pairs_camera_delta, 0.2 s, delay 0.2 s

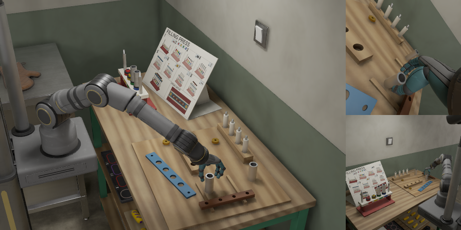R 128 212 1542, 0 84 54, 90 -23 37, 44, tips 13 11 105, 18 67 106, 4 68 105. Base. Camera 1085, 0 -84 -54

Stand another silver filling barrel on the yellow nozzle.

position x=+0 y=+0 z=+0 grip=-10 thumb thumb_x=+0 thumb_y=+5 thumb_z=+0 index index_x=+0 index_y=-5 index_z=+0 middle middle_x=+0 middle_y=-5 middle_z=+0 | base forward=+0 left=+0 turn_left=+0.0
